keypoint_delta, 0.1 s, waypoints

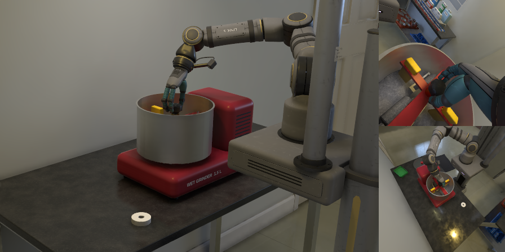R -24 497 1599, 0 100 -1, -56 0 -83, 45, tips 13 11 104, 20 68 105, 5 68 105. Base. Camera 731, 1 33 94, 100 -4 0

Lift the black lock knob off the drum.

R500501500496499496504500505t500505500i500495500m500495500 B501500500
